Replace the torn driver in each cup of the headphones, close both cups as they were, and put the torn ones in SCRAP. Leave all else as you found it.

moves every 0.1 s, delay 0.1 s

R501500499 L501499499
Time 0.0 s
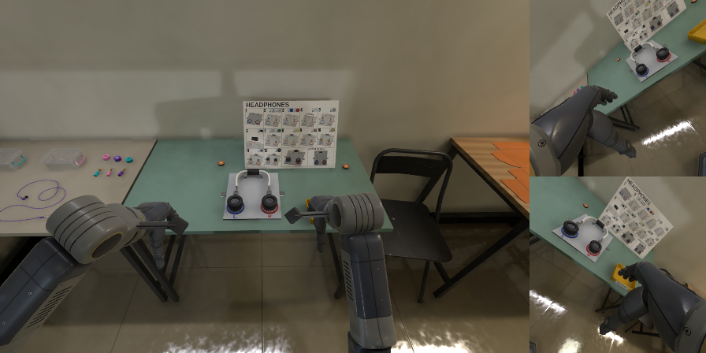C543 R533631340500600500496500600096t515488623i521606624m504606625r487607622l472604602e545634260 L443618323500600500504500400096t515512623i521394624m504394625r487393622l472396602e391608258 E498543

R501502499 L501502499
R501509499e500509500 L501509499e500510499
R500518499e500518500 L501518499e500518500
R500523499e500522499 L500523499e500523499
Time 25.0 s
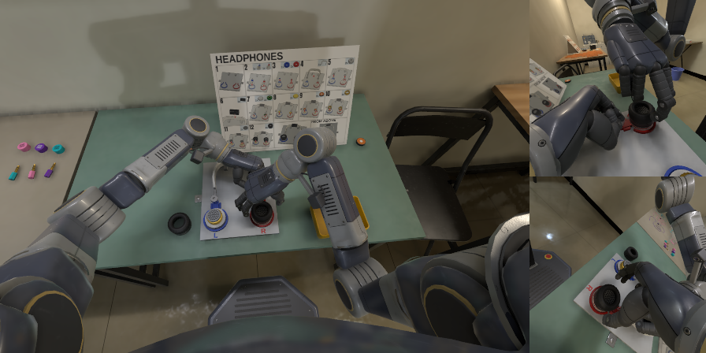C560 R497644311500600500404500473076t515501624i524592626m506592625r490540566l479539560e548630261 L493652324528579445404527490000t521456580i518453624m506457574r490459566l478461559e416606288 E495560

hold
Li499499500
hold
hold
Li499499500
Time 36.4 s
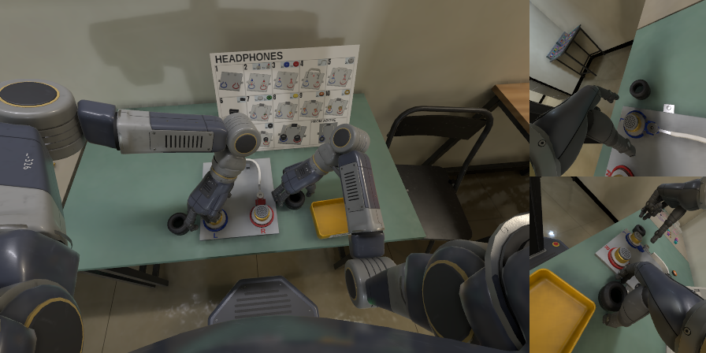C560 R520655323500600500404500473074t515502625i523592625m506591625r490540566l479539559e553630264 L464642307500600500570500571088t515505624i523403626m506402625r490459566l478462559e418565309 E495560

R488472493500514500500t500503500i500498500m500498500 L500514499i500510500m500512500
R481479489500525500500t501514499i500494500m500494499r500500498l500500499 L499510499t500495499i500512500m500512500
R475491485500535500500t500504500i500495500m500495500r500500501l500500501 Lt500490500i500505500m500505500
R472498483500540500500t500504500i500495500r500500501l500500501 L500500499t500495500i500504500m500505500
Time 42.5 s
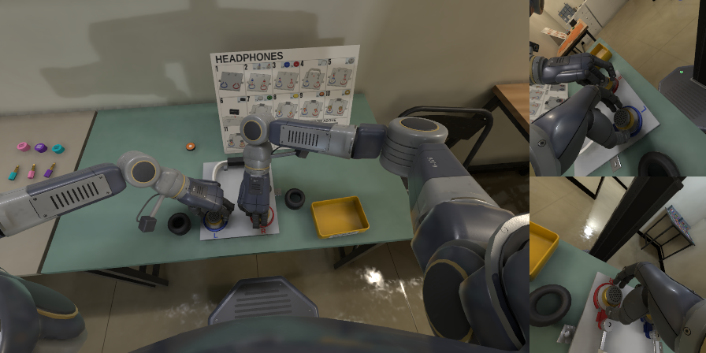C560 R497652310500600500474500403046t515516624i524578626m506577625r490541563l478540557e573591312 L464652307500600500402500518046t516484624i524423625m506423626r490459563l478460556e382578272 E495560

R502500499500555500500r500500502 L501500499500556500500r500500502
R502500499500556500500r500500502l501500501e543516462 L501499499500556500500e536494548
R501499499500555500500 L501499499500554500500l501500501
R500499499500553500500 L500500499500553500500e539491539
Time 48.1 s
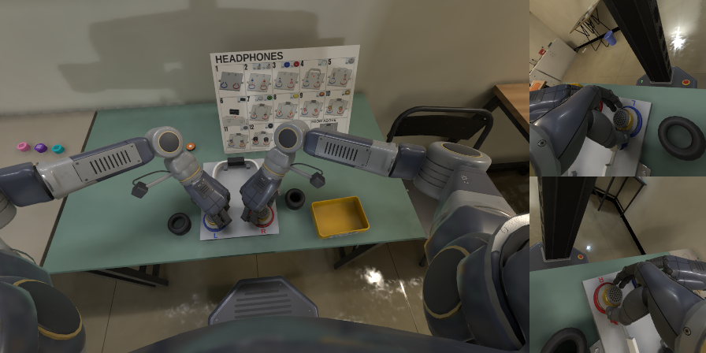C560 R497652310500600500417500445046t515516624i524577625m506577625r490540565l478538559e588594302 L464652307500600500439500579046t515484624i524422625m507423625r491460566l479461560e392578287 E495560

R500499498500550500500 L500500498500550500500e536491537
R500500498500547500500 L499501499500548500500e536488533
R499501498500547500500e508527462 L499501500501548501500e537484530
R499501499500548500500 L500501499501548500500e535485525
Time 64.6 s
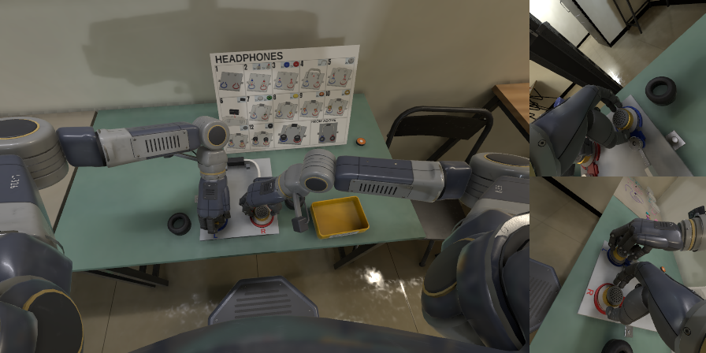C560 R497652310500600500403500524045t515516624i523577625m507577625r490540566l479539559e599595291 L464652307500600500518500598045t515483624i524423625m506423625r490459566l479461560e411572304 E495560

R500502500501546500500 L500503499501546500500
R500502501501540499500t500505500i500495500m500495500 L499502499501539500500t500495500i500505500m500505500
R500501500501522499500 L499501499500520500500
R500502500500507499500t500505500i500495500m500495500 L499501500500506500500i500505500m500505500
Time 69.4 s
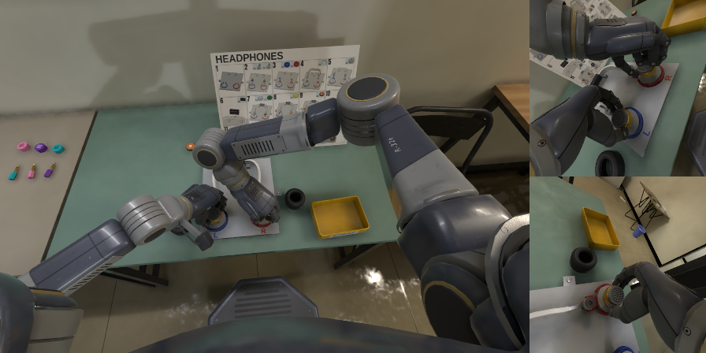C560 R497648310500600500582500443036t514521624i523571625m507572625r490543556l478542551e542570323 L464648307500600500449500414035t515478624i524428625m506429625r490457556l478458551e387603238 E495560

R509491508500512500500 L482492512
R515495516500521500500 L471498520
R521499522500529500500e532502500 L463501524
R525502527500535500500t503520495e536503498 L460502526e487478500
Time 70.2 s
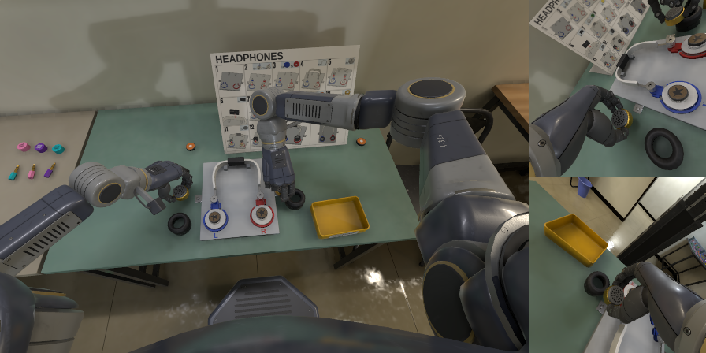C560 R514647330500600499509499400035t515521624i523571625m507572625r490543556l478542551e569573320 L436651325500600500449500414035t515478624i524428625m506428625r490457556l478458551e378588240 E495560

R526501529501537500500e531503489 L495524503
R525502527501536500500e528505488 L500520499
R523504523500534500500e524506488 L500512498
R518509518500525500500 L501505498
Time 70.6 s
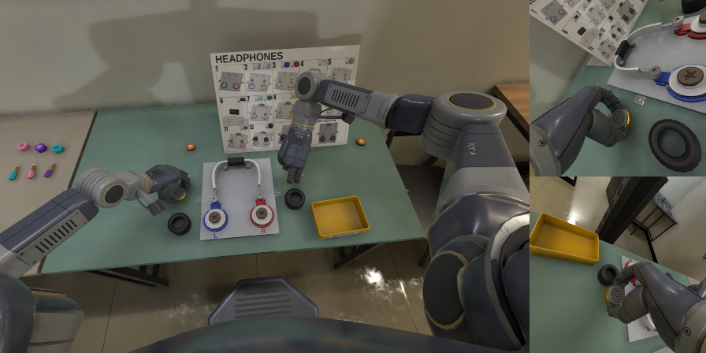C560 R524649342500600499456499410035t515521624i523571625m507572625r490543556l478542551e582575315 L434659326500600500449500414035t515478624i524428625m506428625r490457556l478458551e379591240 E495560

R512515512501515500500
R505520505501507500500 L500501499
R501521501
R500517499
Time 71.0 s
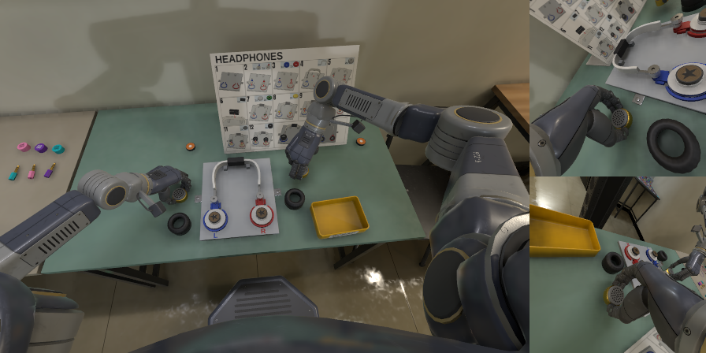C560 R527657345500600500443500418035t515521624i523571625m507572625r490543556l478542551e582580313 L434659326500600500449500414035t515478624i524428625m506428625r490457556l478458551e379591240 E495560

R500511499t502515497i499493499m500493498 Lt502485497i499508499m500507498
R500505499t501505499i500497499m500498499 Lt501495499i500503499m500503499
Rt500499500i500501500m500501500 Lt500501500i500499500m500499500
Rt499498500i500502500m500502500 Lt499502500i500498500m500498500
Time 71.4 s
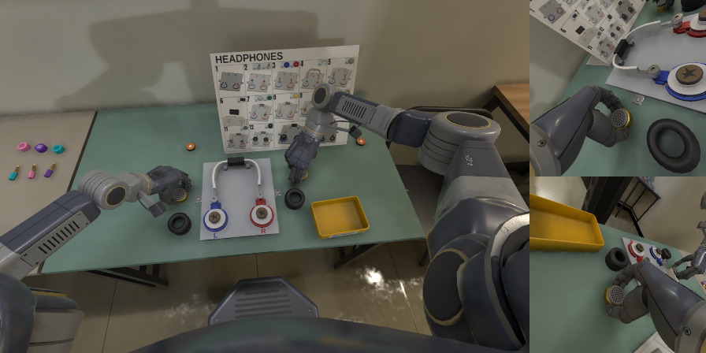C560 R527659345500600500443500418038t515520624i524572625m507573625r490543556l478542551e581581313 L434660326500600500449500414038t515480624i524427625m506428625r490457556l478458551e379591240 E495560

Rt500497500i500503500m500503500 Lt500503500i500497500m500497500
Rt500496500i500504500m500504500 Lt500504500i500496500m500496500
Rt500494500i500506500m500506500r500498503l500499501 Lt500506500i500495500m500493500r500501504l500502504
Rt500496500r500497504l500498505 Lt500504500m500495500l500501503
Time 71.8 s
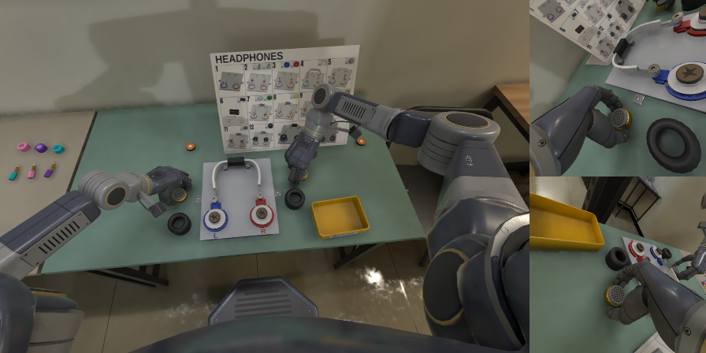C560 R527660345500600500443500418047t515515624i524577625m507578625r490542557l478541552e581581313 L434660326500600500449500414047t515484624i524422625m506422625r490458557l478459551e379591240 E495560

R501499499r500498506l500499504 Li499498500r500502506l501502505
Rr500499505 Lr500501503l501501503
Rr500499503l501500502 Ll500500503
Rr500500502 Lr500500502l500500503
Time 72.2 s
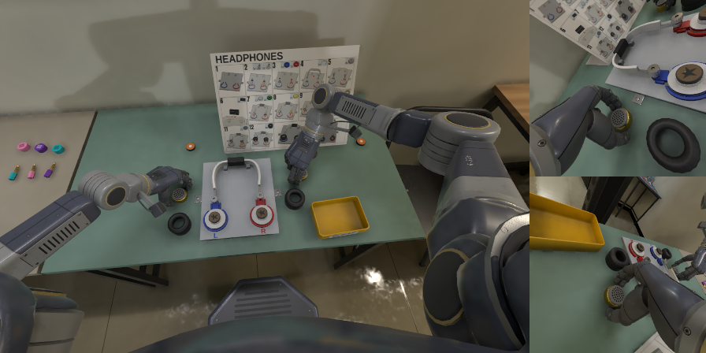C560 R527660345500600500443500418052t515513624i524580625m507580625r490540563l478540556e581581313 L434660326500600500449500414051t515486624i523420625m506420625r490459562l478460556e379591240 E495560

Rr500500502l500500502 Ll500500502
Rl500500502 Lr500500502
Rr500500502 Lr500500502l501500501
R500498499 L501498499r500500502
R500488499l500499501e502493502 L501493500r500500502
R500477498500501500500t500504500i500496500m499496500e506486503 L500487500
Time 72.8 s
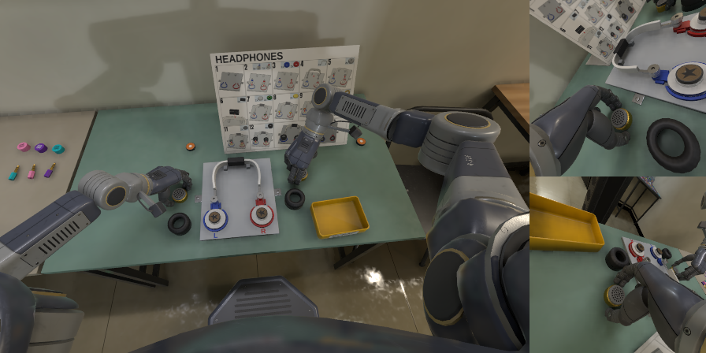C560 R527659345500600500443500417052t515513624i524580625m507580625r490540566l478540559e582580313 L435659326500600500449500414052t515487624i523420625m506420625r490460565l479460559e379591240 E495560

R496468496500504500500i500498500m499498500r500500499e510483501 L500481499
R488464492500509500500t500509499i500496499m500496499r500501498l501500499 L501478498
R471476482500521500500t500501500i500499500m500499500r500501500l501500500 L501481499
R456491472500534500500t500505500i500497500m500496500r500500499l500500499e518503488 L501486499
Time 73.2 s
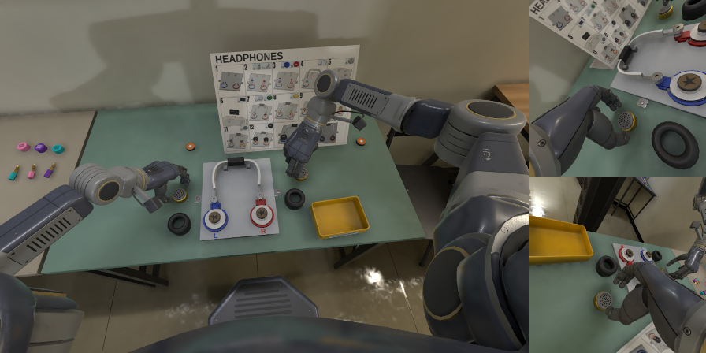C560 R523646343500600501435501424042t515519624i524576625m506577625r490540565l479539559e588575311 L434651326500600500449500414052t515487624i523420625m506420625r490460566l479460559e377588240 E495560

R448499467500540500500t500499501i500499501m500499501r500500501l500500501e516501489 L501492499
R448500468500540500500t500504500i500498500m500498500l500501500e508496496
R456499473500534501500t500498500i500501500m500501500l500500501e500486504
R465499479500526501500e494482509
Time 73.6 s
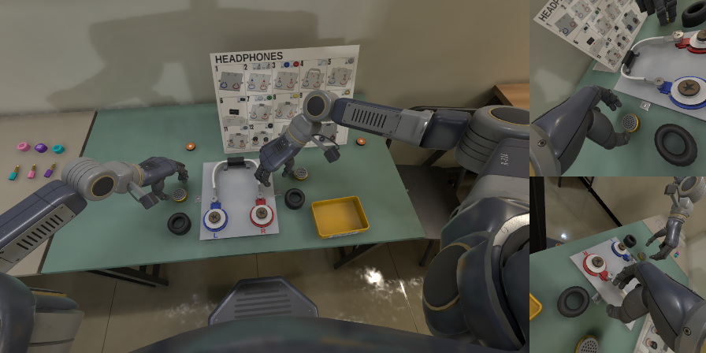C560 R501645330501600500404501471038t515521624i524574625m506575625r490540566l479539559e592572310 L434648326500600500449500414052t515487624i523420625m506420625r490460566l479460559e377587240 E495560

R471500482501522501500i500501500e486480513
R473501482501521501500
R474500482500520501500e481488513
R475499482499519501500e484510507
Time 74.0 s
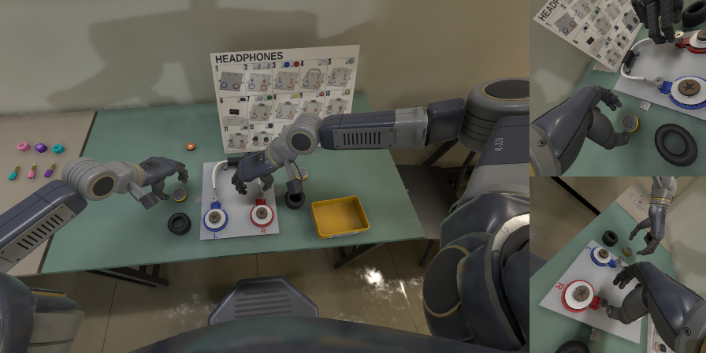C560 R489645322501600501400501504042t515519624i524576625m506576625r490540566l478539560e585564316 L435649326500600500449500414052t515487624i523420625m506420625r490460566l479460559e377587240 E495560

R476500483500519500500e488531501
R476500485500519500500e485538499
R470500482500524500500e472546498
R460501476501532500500e452554497
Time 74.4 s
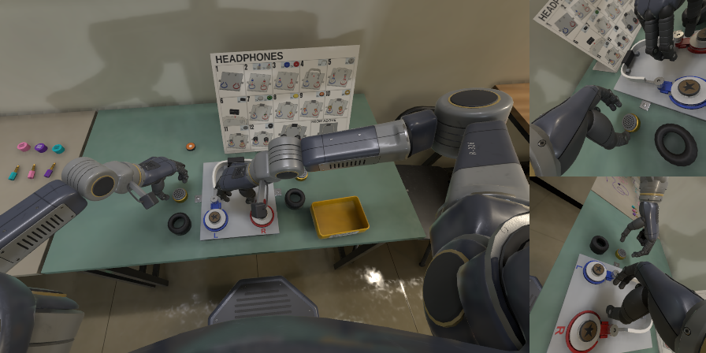C560 R478645315501600499405501532042t515518624i524576625m506576625r490540566l478539560e576579316 L435649326500600500449500414052t515487624i523420625m506420625r490460566l479460559e377587240 E495560

R463506478501530501500
R476515485501519501500
R490520493501509500500
R498518497t500501500i500499500m500499500
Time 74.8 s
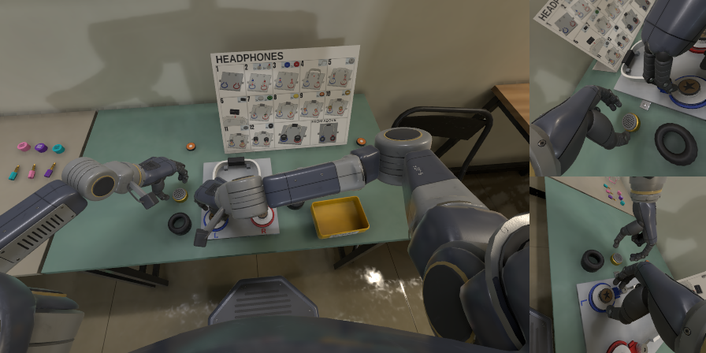C560 R465650307500600500422500563042t515518624i524576625m506576625r490540566l478539560e561595313 L435649326500600500449500414052t515487624i523420625m506420625r490460566l479460559e378587241 E495560

R501512499t500505500i500495500m500495500
hold
Rt500504500i500495500m500495500
Rt500504500i500495500m500495500
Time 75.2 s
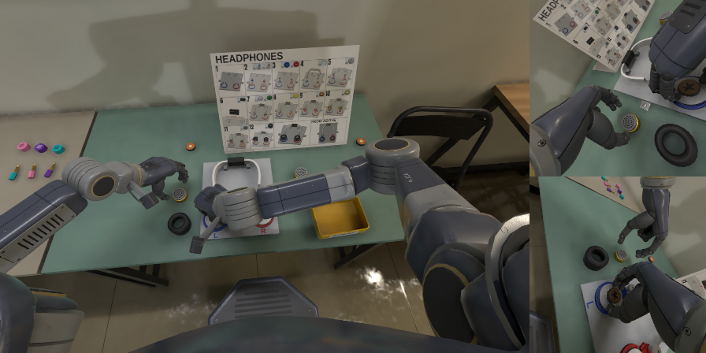C560 R464654307500600500423500564033t515523624i524571625m506571625r490540566l478539560e561597312 L435649326500600500449500414052t515487624i523420625m506420625r490460566l479460559e377587240 E495560

Ri500495500m500495500
Rt500504500i500495500m500495500
Rt500499500i500495500m500495500
Rt500503499i500499499m500499499
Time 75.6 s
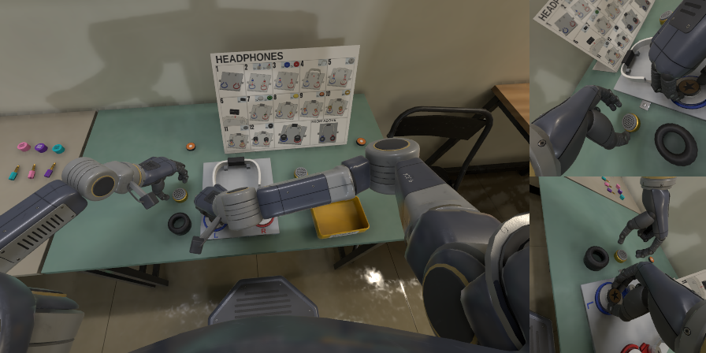C560 R464654307500600500423500564026t515525625i524566626m506566626r490540566l478539560e561597312 L435649326500600500449500414052t515487624i523420625m506420625r490460566l479460559e377587240 E495560

Rt500510498i499497499m500497498r500500498l501500498
Rt501516496i499496498m500496497r500500497
Ri499494499m500494498l501500497
Rt501514497i499493498m500493498r500500497
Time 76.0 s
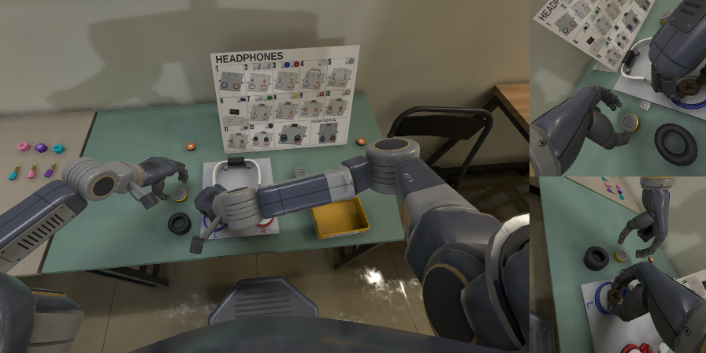C560 R464654307500600500423500563024t515526624i524566625m506566625r490540564l479539558e561597312 L435649326500600500449500414052t515487624i523420625m506420625r490460566l479460559e377587240 E495560

Ri499492498r500500497l501500497
Rr500500497
Ri499493498r500500497l500500498
Rr500500497l500500498e501505497
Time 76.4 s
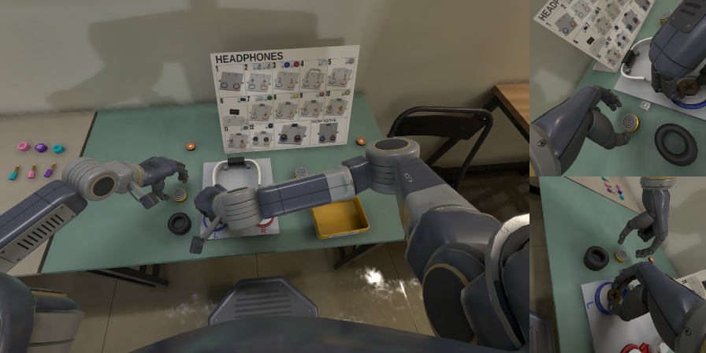C560 R464654307500600500423500563024t515526624i524566625m506566625r491540560l480539555e561597312 L435649326500600500449500414052t515487624i523420625m506420625r490460566l479460559e377587240 E495560

Re504517488
Rr499501498l500501498e505525480
Re504527476
Re503526474
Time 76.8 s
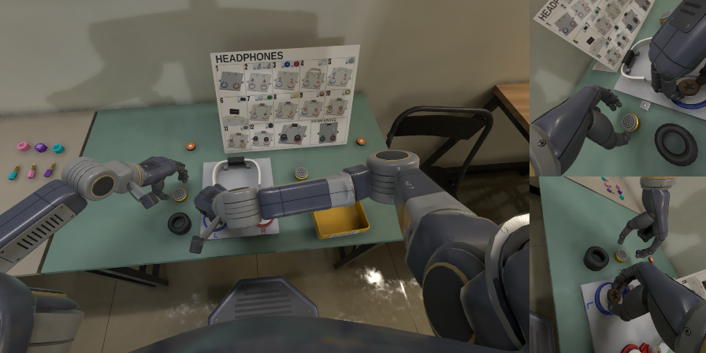C560 R464654307500600500423500563024t515526624i524565625m506566625r490540558l479540552e562606304 L435648326500600500449500414052t515487624i523420625m506420625r490460566l479460559e377587240 E495560

Rt502514496r500501499l500501499e501525474
R501497499e499520478
R501489499e497509490
R503480499r500502499l500501499
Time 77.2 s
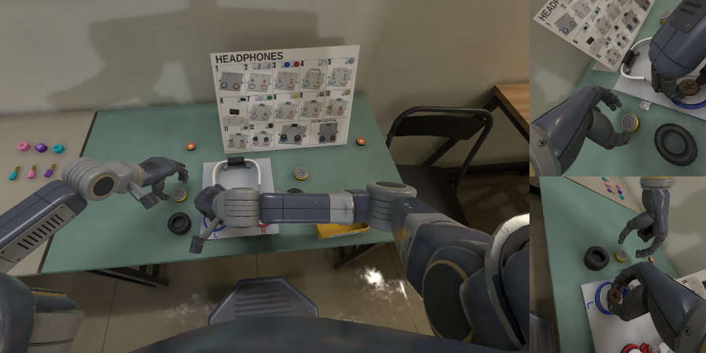C560 R464653307500600500423500564024t516527624i524566625m506566625r490541557l478541551e562614296 L435649326500600500449500414052t515487624i523420625m506420625r490460566l479460559e377587241 E495560

R509474500
R519475500500499500500
R536485500500497500500e533495494 L501499499
R550495499500496500500e551494484
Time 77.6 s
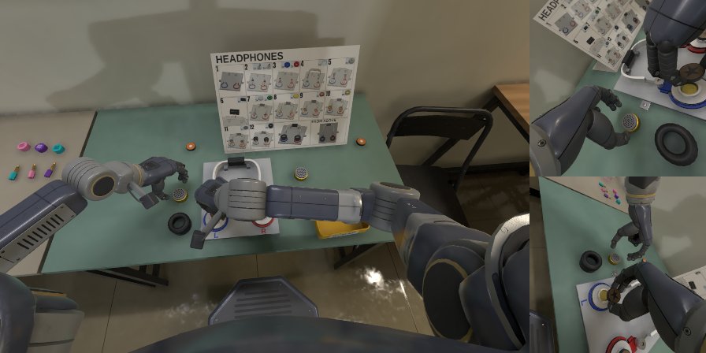C560 R470643307500600500422500562024t516527624i524566625m506565625r490543556l478542550e570612296 L435649326500600500449500414052t515487624i523420625m506420625r490460566l479460559e378587240 E495560

R558498499500495500500e561489477
R560499499500495500500e564479474
R561500499499495500500
R561500499499495499500
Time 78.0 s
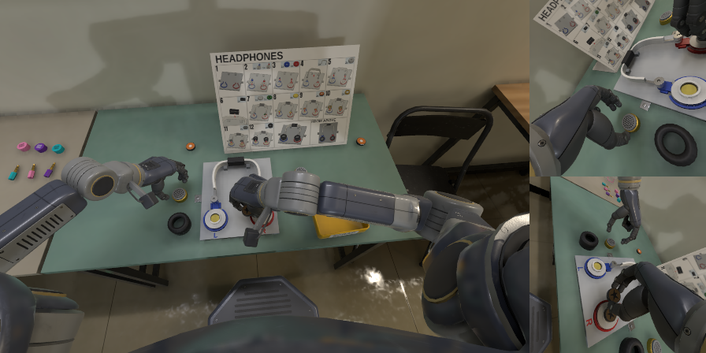C560 R494642308499600501418499557024t516527624i524566625m506565625r490543556l478542550e597604284 L434648326500600500449500414052t515487624i523420625m506420625r490460566l479460559e377587240 E495560

R561500499500495499500
R561500499500495500500
R561500499499495500500
R560500500499495499500
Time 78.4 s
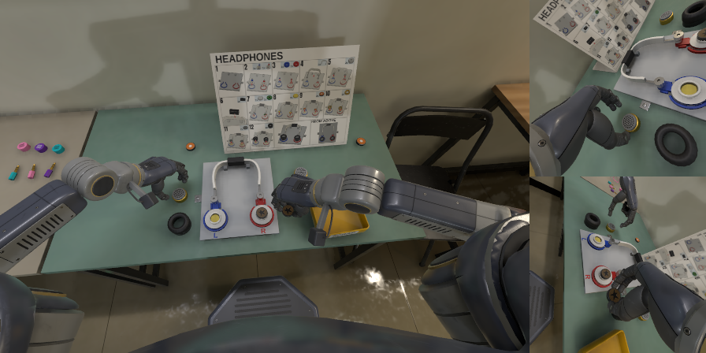C560 R521642307499600501414499550024t516527624i524566625m506565625r490543556l478542550e619580267 L434649326500600500449500414052t515487624i523420625m506420625r490460566l479460559e377587241 E495560

R556500500499495499500
R553499500500495500500e511439477
R550500501500496500500e506466470
R545502500500496500500e503489466
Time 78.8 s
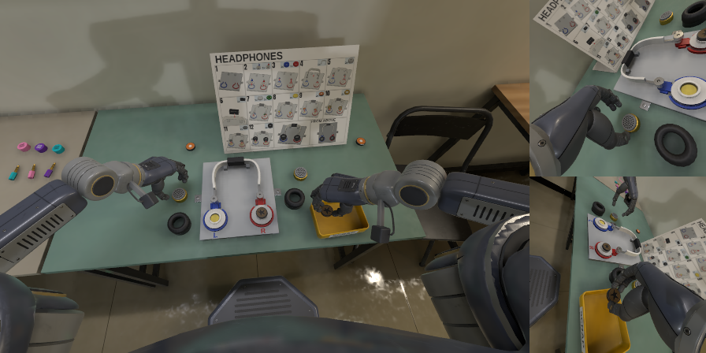C560 R545642308500600500410500544024t516527624i524566625m506565625r490543556l478542550e625556255 L434648326500600500449500414052t515487624i523420625m506420625r490460566l479460559e377587241 E495560

R530507498e500503478
R514512498e500507492
R504509499500499500500
R501503500
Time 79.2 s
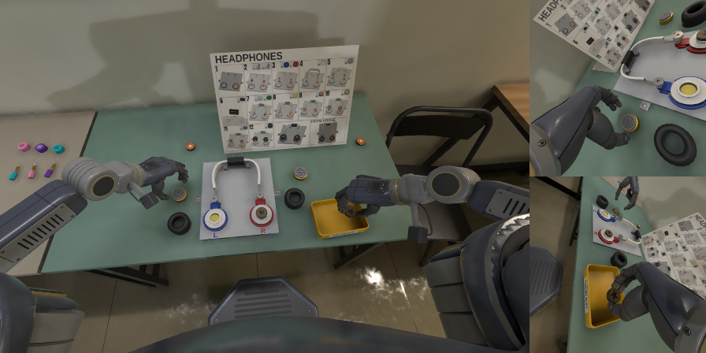C560 R556646308500600500409500542024t516527624i524566625m506565625r490543556l478542550e625558249 L434649327500600500449500414052t515487624i523420625m506420625r490460566l479460559e377587241 E495560

hold
hold
hold
hold
hold
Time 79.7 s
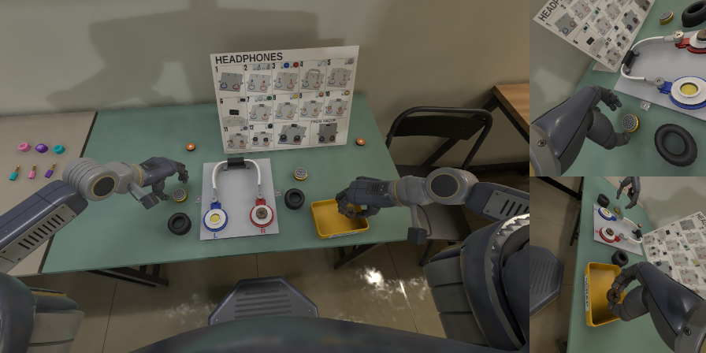C560 R556647308500600500409500541024t516527624i524566625m506565625r490543556l478542550e625559248 L434649327500600500449500414052t515487624i523420625m506420625r490460566l479460559e377587241 E495560

R499499499
hold
R499499499
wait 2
R502508499
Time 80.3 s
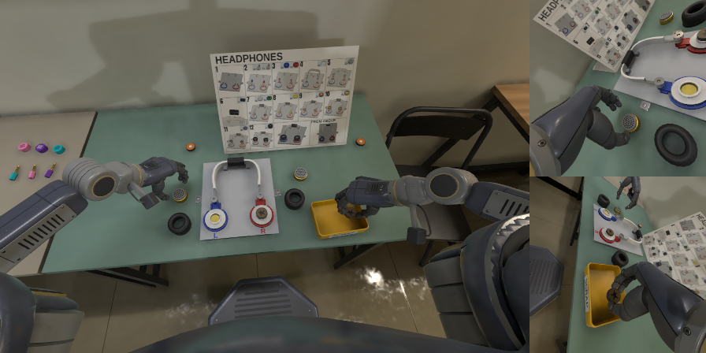C560 R556646308500600500409500541024t516527624i524566625m506565625r490543556l478542550e625558249 L434649327500600500449500414052t515487624i523420625m506420625r490460566l479460559e377587241 E495560

R503517500t500513497
R502523500
R501524499e499516504
R501519499e499511505
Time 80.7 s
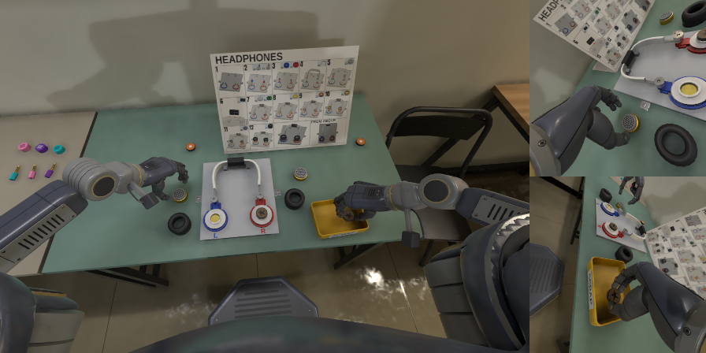C560 R557655308500600500409500541024t515527624i524566625m506565625r490543556l478542550e625565249 L434649327500600500449500414052t515487624i523420625m506420625r490460566l479460559e377587241 E495560

R500512499t501510498i499495499m500495499
R500505499t500503500i500498500m500498500
Rt500499500i500501500m500501500
Rt500498500i500502500m500502500
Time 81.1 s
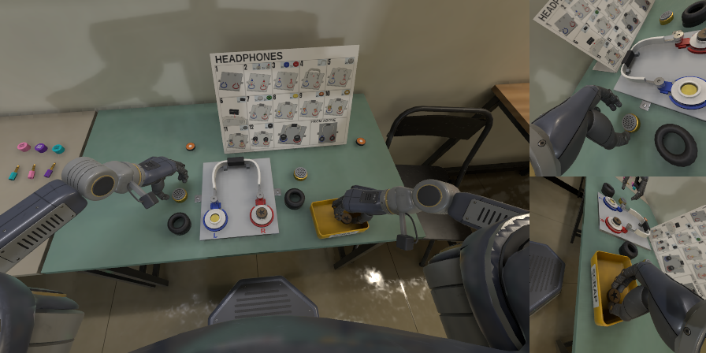C560 R557658308500600500409500541026t515525625i524566625m506566626r490543556l478542550e624567250 L434649327500600500449500414052t515487624i523420625m506420625r490460566l479460559e377587241 E495560

Rt500498500i500503500m500503500
hold
Ri500502500m500502500r500499501l500499501
Rr500499502l501497503
Rm500501500r500498506l500499504
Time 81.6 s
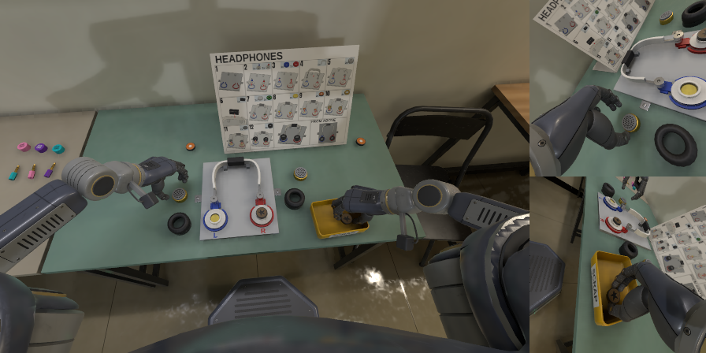C560 R557658308500600500409500541031t515523625i524569625m506569626r490542556l478541551e624567250 L434649327500600500449500414052t515487624i523420625m506420625r490460566l479460559e377587241 E495560

Rr500499504l500499503
Rr500499507l501500505
hold
Rr500499503l501500504
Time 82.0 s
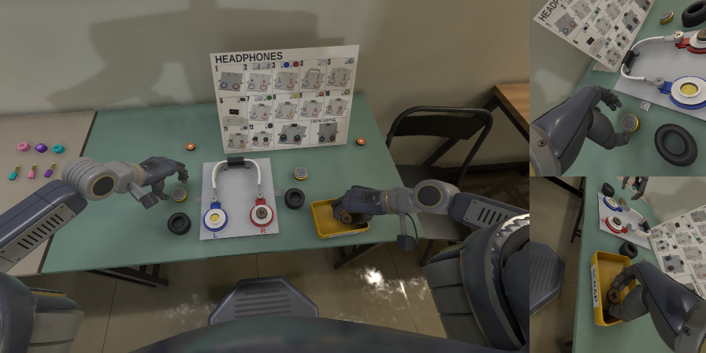C560 R557658308500600500409500541032t515523625i524570625m507570626r490541564l479539557e624567250 L434649327500600500449500414052t515487624i523420625m506420625r490460566l479460559e377587241 E495560

R500498499r500500501l500500502
R500489499r500500501
R498479499t500497500i499504500m500504500
R492470500500501500500t500495500i499505500m500505500
